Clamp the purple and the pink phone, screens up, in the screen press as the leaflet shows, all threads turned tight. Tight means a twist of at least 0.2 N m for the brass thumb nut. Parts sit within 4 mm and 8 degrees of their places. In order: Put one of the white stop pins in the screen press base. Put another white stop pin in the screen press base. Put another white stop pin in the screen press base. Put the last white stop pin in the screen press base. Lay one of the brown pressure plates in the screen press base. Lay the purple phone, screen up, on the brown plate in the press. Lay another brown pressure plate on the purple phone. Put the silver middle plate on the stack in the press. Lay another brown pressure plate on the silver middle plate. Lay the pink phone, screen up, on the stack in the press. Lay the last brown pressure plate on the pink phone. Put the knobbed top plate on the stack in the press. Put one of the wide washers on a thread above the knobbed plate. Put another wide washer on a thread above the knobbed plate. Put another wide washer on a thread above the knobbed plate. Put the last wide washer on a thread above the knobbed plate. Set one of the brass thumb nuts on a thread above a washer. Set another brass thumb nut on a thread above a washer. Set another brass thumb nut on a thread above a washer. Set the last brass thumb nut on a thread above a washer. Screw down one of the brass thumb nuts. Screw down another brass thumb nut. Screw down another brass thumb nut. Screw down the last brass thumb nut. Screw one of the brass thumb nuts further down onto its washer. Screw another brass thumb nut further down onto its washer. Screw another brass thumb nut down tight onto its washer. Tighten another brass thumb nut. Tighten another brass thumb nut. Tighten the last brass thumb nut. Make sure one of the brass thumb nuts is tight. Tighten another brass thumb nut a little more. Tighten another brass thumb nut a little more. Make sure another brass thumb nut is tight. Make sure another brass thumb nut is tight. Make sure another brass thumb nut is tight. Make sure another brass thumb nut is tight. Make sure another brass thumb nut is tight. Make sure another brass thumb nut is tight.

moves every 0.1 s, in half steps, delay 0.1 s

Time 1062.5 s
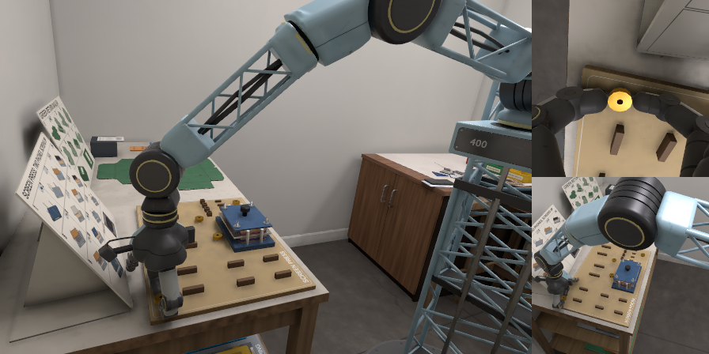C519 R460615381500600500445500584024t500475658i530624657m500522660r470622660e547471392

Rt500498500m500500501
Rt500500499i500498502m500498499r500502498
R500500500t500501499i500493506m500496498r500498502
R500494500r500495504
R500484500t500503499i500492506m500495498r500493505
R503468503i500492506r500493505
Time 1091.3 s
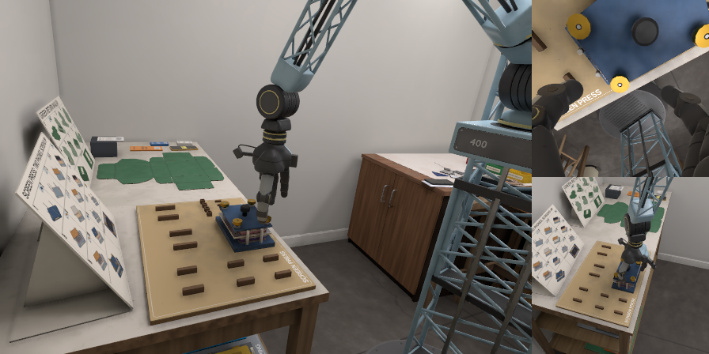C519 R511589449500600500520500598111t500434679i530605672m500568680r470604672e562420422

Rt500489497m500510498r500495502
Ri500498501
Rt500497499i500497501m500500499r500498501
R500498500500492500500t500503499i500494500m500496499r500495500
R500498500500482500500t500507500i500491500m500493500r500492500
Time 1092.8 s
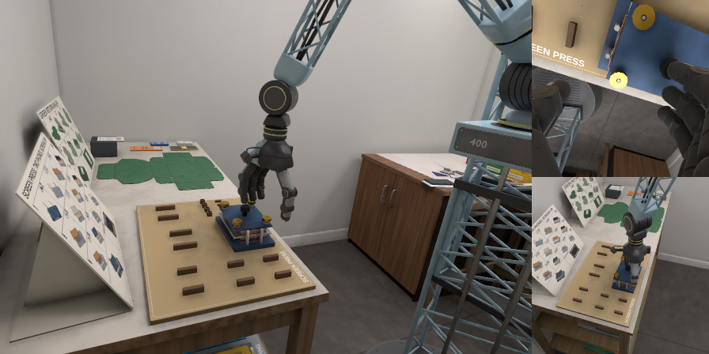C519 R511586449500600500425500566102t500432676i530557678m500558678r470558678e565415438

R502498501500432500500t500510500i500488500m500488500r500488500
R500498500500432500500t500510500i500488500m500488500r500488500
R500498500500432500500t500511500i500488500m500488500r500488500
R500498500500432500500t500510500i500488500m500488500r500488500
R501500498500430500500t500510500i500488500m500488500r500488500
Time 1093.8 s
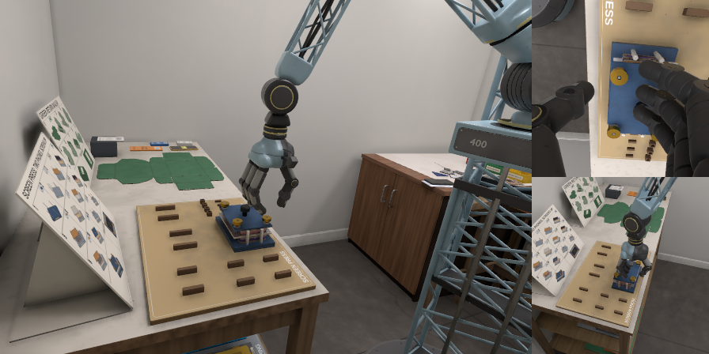C519 R511586449500600500416500445044t500460676i530528678m500528678r470528678e566415455

R502500501500430500500t500502500i500498500
R500500500500430500500t500503499i500497499m500497499r500497499
R498500499500432500500t500502500i500499500m500499500r500499500
R500502500500432500500t500505500
R502502501500430500500i500501500m500501500r500501500
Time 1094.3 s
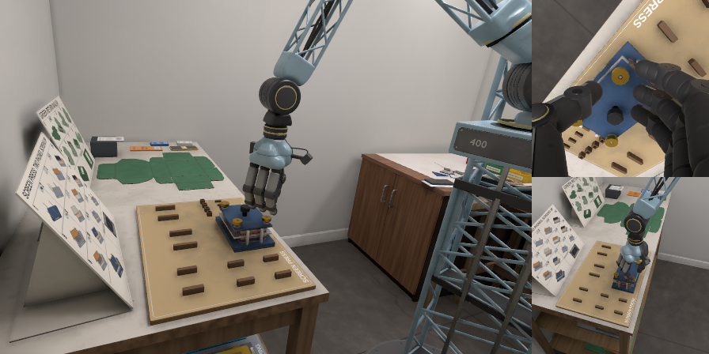C519 R511586449500600500467500406034t500468676i530525678m500525678r470525678e567417466

R502500501500430500500t500502500i500499500m500499500r500499500
R500498500500432500500t500502500i500501500m500501500r500501500
R500500500500432500500
R500500500500430500500m500501500r500501500
R501500498500430500500
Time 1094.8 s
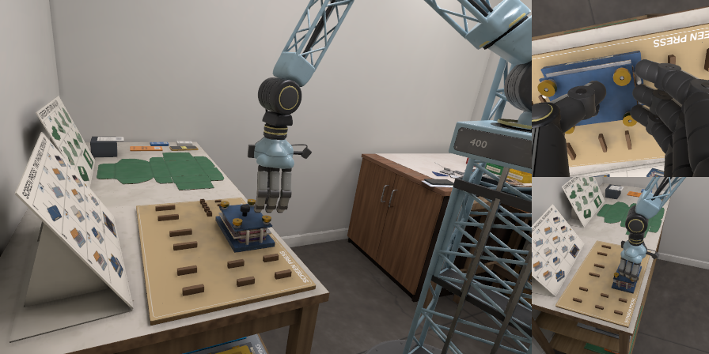C519 R511586449500600500531500405031t500471676i530525678m500525678r470526678e568419476

R501500498500432500500
R500500500500432500500
R499502502501430498500
R500502500500430500500
R500504500500432500500e505524544
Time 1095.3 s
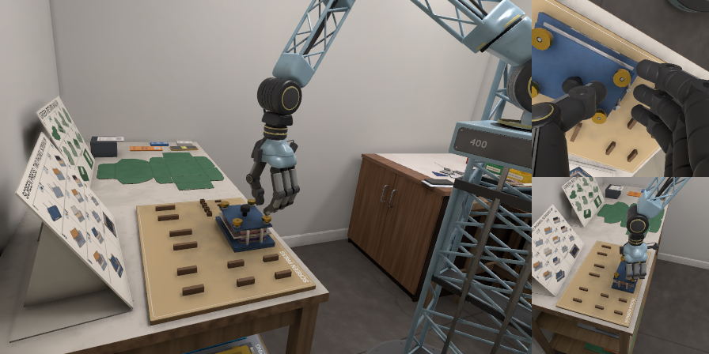C519 R511586449500600500583500444030t500472676i530526678m500526678r470526678e569424486

R501506498500432500500
R500506500500430500500
R501506498500430500500
R501508498500434500500
R500508500500438500500
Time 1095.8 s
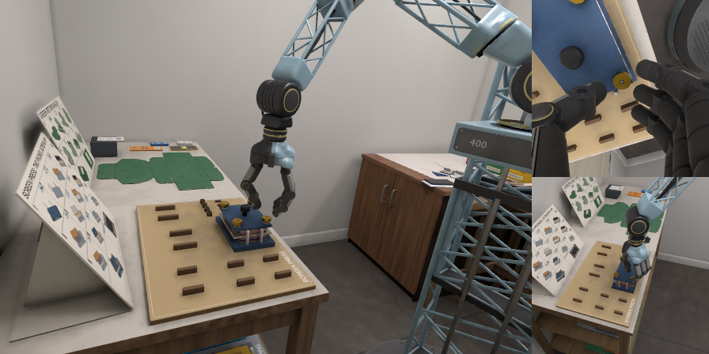C519 R511587449500600500600500506030t500472676i530526678m500526678r470526678e570430495

R500508500500446500500
R500506500500456500500
R501504498500470500500
R500506500500482500500
R500504500500490500500e500512513
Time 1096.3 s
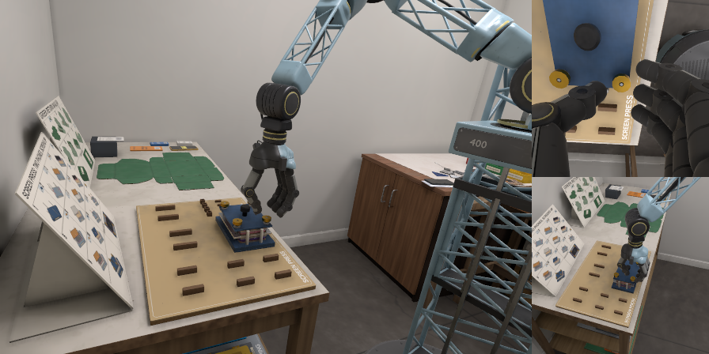C519 R511589449500600500589500545030t500472676i530526678m500526678r470526678e570434499

Re502508513
R502500501
hold
hold
hold
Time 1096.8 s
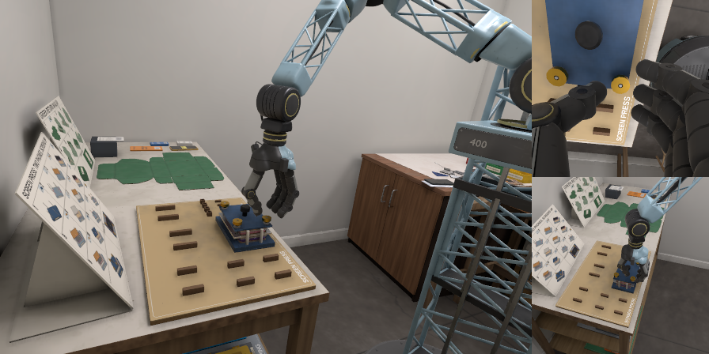C519 R511590449500600500588500548030t500472676i530526678m500526678r470526678e570435501

R501512498
R503524497
R501528498
R502524501
R502514501
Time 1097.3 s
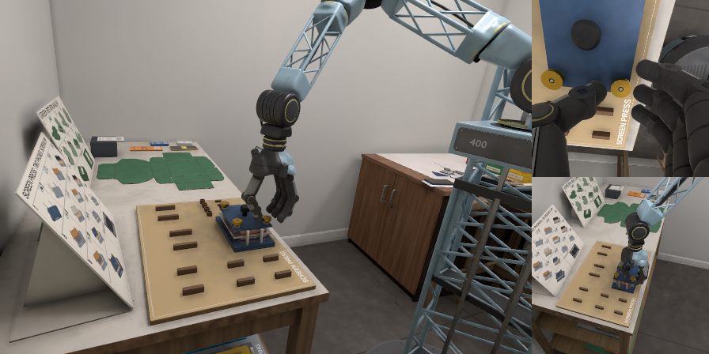C519 R511594448500600500588500548030t500472676i530526678m500526678r470526678e568437500

hold
hold
hold
Rt500503500i500497500m500497500r500497500
Rt500505500i500495500m500495500r500495500
Rt500505500
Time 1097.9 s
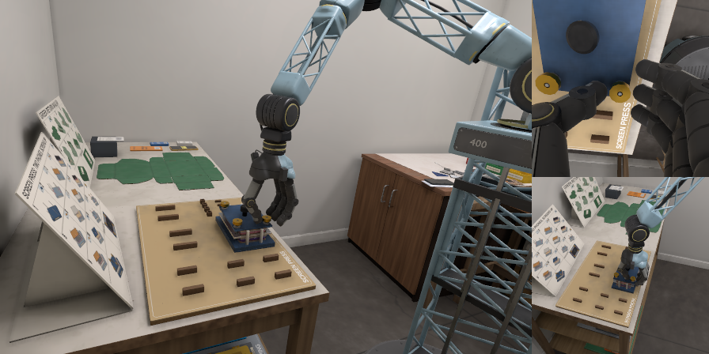C519 R511595449500600500588500548028t500473676i530525678m500525678r470525678e567438500

Rt500505500i500495500m500495500r500495500
Rt500502500i500499500m500499500r500499500
Rt500503499
Rt500505498i500499499m500497499r500499499
Rt500506498i500498499r500498499
R500500500498514499500t500507498i500497499m500495499r500497499
R500500500498536499500
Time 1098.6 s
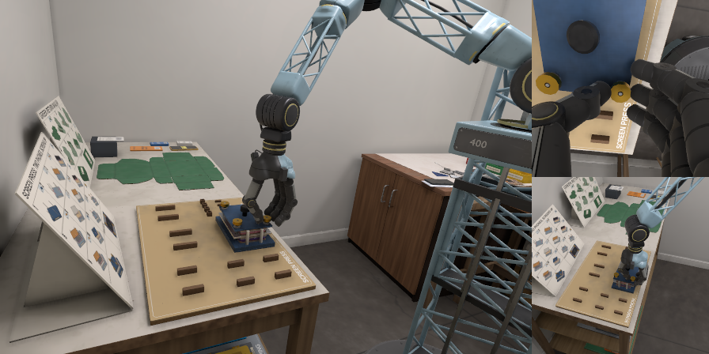C519 R511595448500600500588500548021t500477676i530520677m500521678r470520677e567438500

R501500498500560500500
R501500498500578500500m500494498r500498500
R501500498500590500500i500499500
R502498501500594500500e492474457
R501498498500594500500
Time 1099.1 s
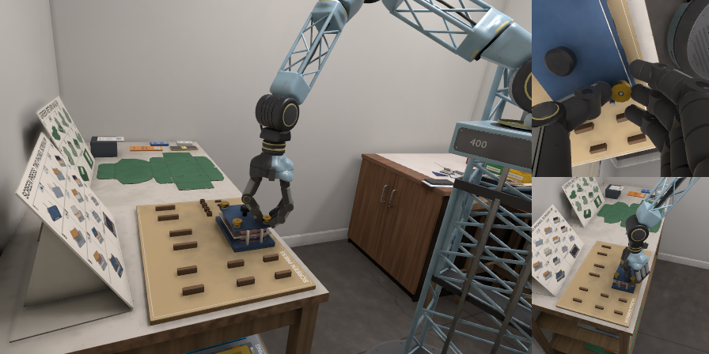C519 R511596448500600499600500491020t500478676i530518677m500521678r470517677e566434492

R501500498500596500500
R501500498501600498500
R501498498501602498500e492480451
R500498500500602500500
R500500500500604500500
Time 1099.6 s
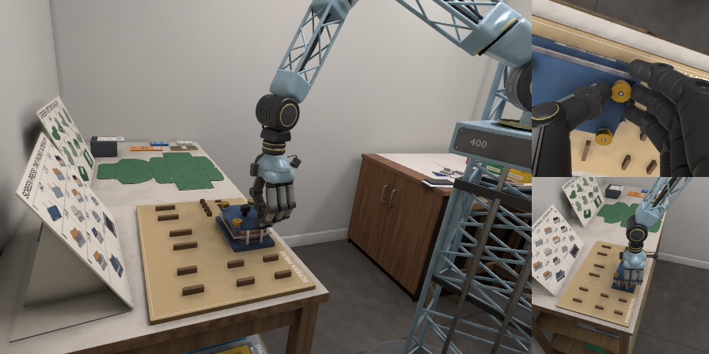C519 R511596448500600500545500411020t500478676i530517677m500521678r470516677e563426477

R500498497500606500500
R500498497500608500500
R498498499500612500500
R498498499501614498500i500499500
R498500499501614498500
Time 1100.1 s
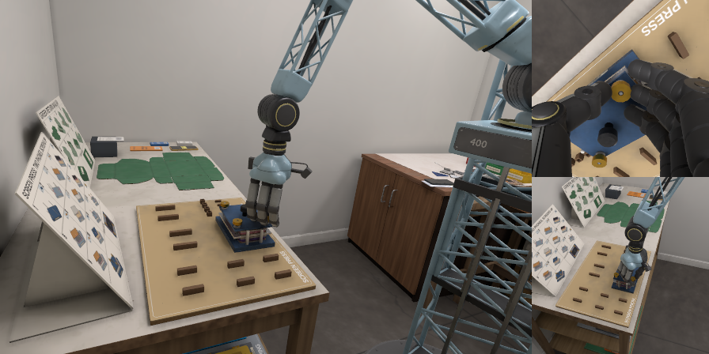C519 R511596448500600499448500415020t500478676i530517677m500521678r470516677e561422461

R498500499500616500500
R498498499500616500500
R498498499500614500500
R498500499500614500500
R499498502500616500500
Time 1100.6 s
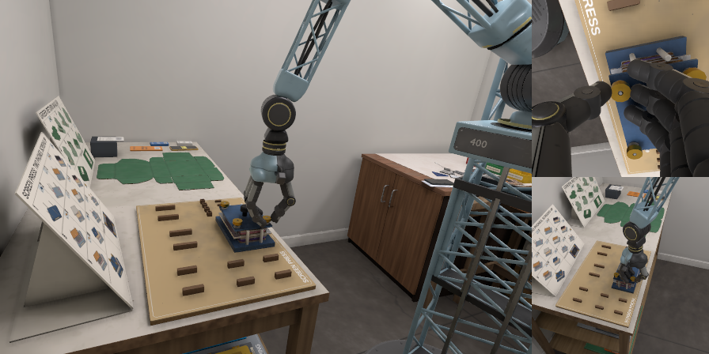C519 R511596448500600499400500505020t500478676i530516677m500521678r470516677e560421447

R499498502500616500500
R498500499501614498500
R500500500501614498500t500507498
R500498500500614500500
R500498500500616500500
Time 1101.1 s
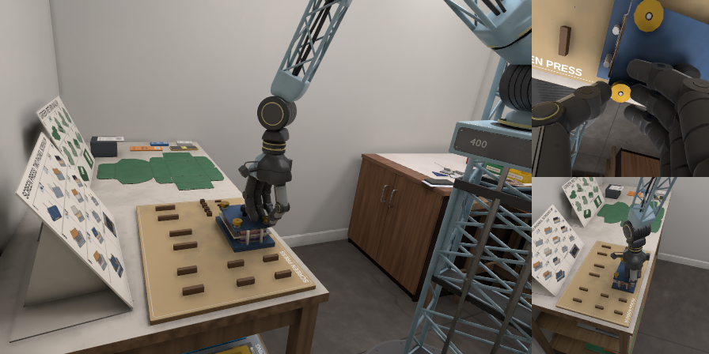C519 R511596448500600499448501585020t500478676i530516677m500521678r470516677e559422434

R500500500500616500500
R500500500501612498500e500514442
R500498500501610498500
R499500502500608500500
R500500500500604500500m500492498r500499500
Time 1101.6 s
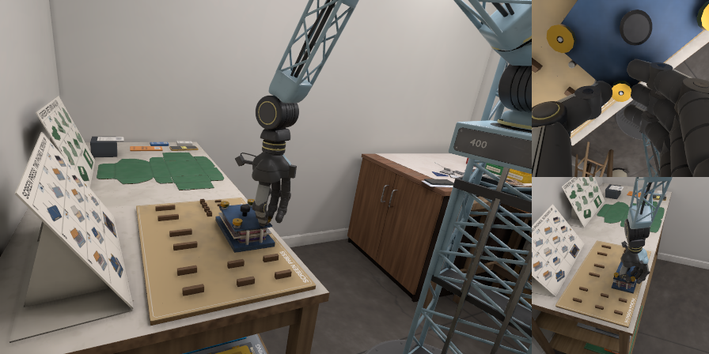C519 R511596448500600499558500581020t500478676i530516677m500522678r470516677e559426416

R502498501501602498500
R502500501501598498500
R501500498500596500500
R501498498500594500500
R501500498501590498500
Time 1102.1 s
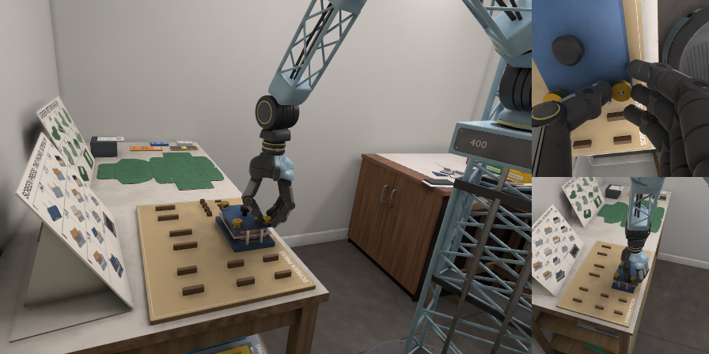C519 R511596448500600499600500502020t500478676i530516677m500522679r470516677e559432402

R501500498501580498500
R501500498500566500500
R501498498500540500500
hold
hold
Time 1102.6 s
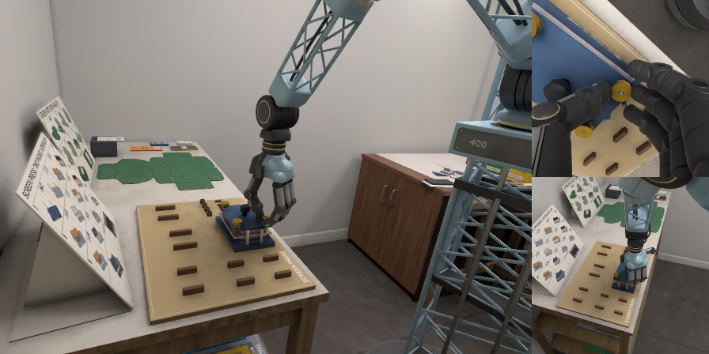C519 R511595448500600500585499447020t500478676i530516677m500522679r470515677e560436395

hold
Rt500504499m500495499
R501496498t500501500m500499500
Rt500499500i500501500m500501500r500501500
R500494500500496500500
R500490500500476500500t500499499i500502500m500501499r500502500
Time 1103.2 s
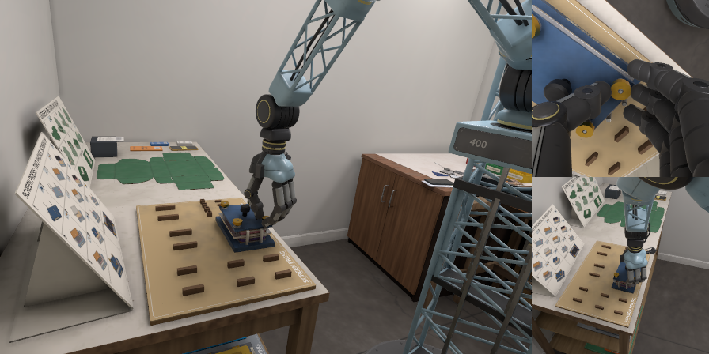C519 R511595448500600500585499448023t500477677i530516677m500523679r470516677e560436394

R500484500500452500500i500502500m500502500r500502500
R502484501500430500500t500496500i500505500m500504500r500506500
R502488501500414500500t500495500i500507501r500507501
R500492500500406500500t500496500r500507501
R500496500500404500500i500504501m500500499
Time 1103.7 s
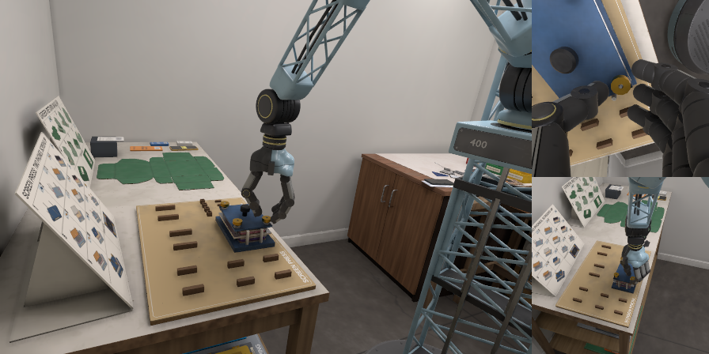C519 R511592448501600500599499512030t500473676i530523678m500526679r470523678e561428403

R500498500499402502500
R500500500499400502500i500502500
R500500500500398500500r500501500
R500500500500396500500
R500498500500394500500
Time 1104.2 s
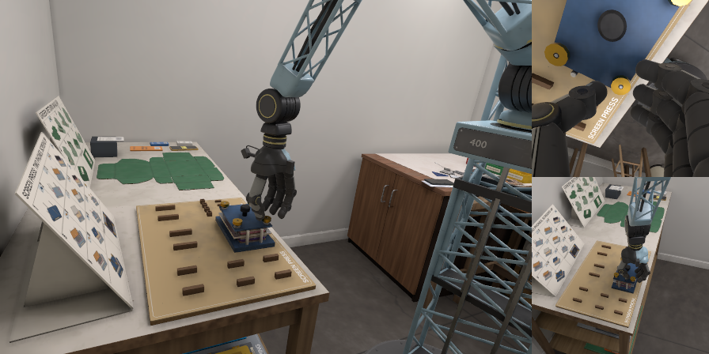C519 R511592448500600500549500587030t500472676i530526678m500525678r470525678e561423418

R502498501500392500500
R502500501500390500500
R500500500500388500500
R500498500498388499500
R500498500498388499500
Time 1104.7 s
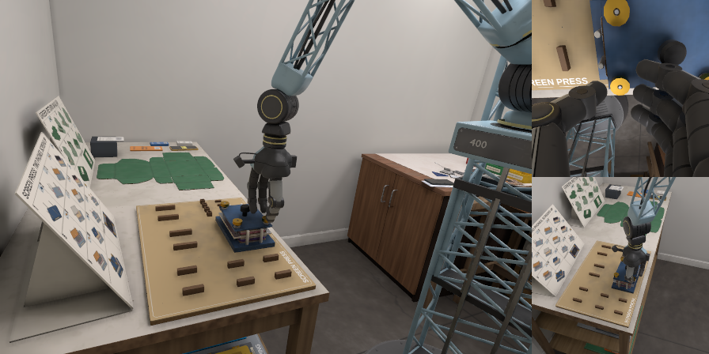C519 R511591448500600500449500586030t500472676i530526678m500525678r470526678e562419432

R502500501499388502500
R502500501499388502500
R502500501500388500500
R500500500500388500500
R501500498500388500500
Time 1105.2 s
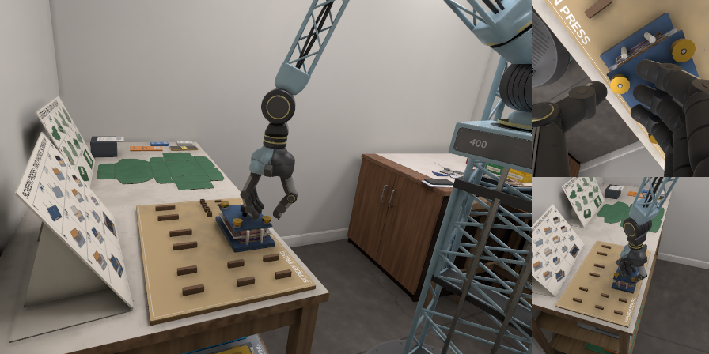C519 R511591448500600500400500498030t500472676i530526678m500525678r470526678e562418447

R500500500500390500500
R500500500500390500500
R500500500500388500500
R502500501500388500500
R502500501500388500500
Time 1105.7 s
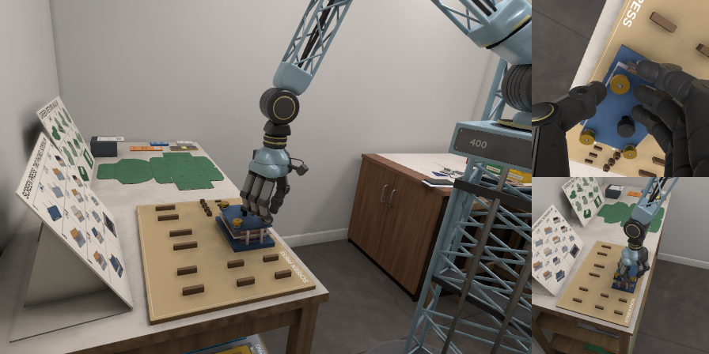C519 R511591448500600500452500412030t500472676i530526678m500525678r470526678e564419462

R500500500500390500500e507516569
R500500500500392500500
R500500500500392500500
R501500498500394500500
R500500500500398500500
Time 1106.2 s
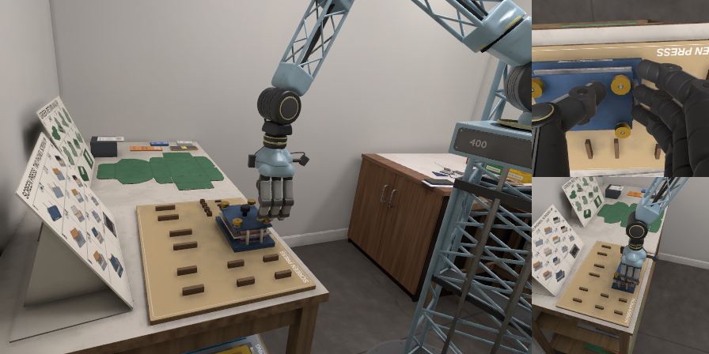C519 R511591448500600500550500413030t500472676i530526678m500525678r470526678e566424478

R500500500500400500500
R500502500500402500500
R501504498500404500500
R501510498500406500500
R500516500500408500500e501538548
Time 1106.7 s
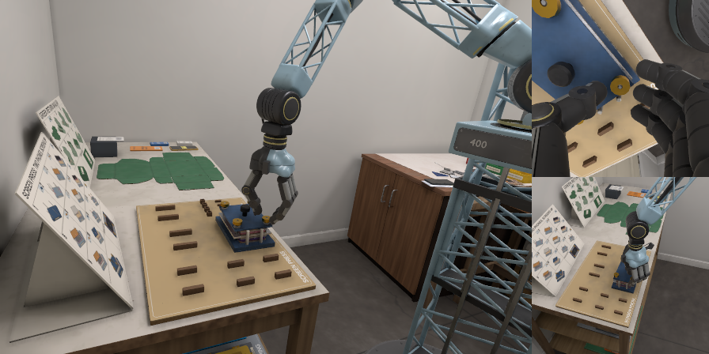C519 R511592448500600500597500478030t500472676i530526678m500525678r470526678e567429489

R500518500500422500500
R500516500500440500500
R500508500500466500500
hold
R500500500
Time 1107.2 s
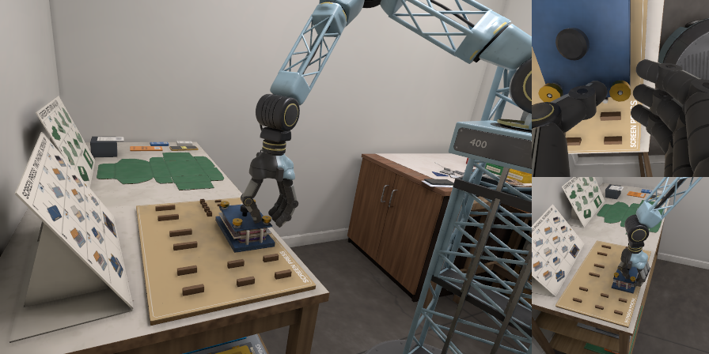C519 R511595448500600500595500532030t500472676i530526678m500525678r470526678e567437497

hold
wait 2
Rt500504500i500497500m500497500r500497500
Rt500505500i500495500m500496500r500495500
Rt500505500m500496500
Rt500505500i500495500m500496500r500495500
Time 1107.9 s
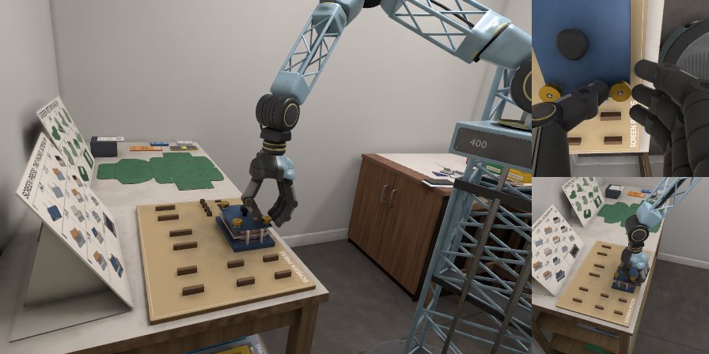C519 R511595448500600500595500531024t500475676i530523678m500523678r470523678e567437497

Rt500504500i500496500m500496500r500496500
Rt500502499i500500499m500499500r500499500
Rt500504498i500500499m500498499r500500499
Rt500506497i500499499m500497498r500499499
R500500500500512500500i500499500m500497499
R502500501500534500500t500506498i500498500m500496499r500498500
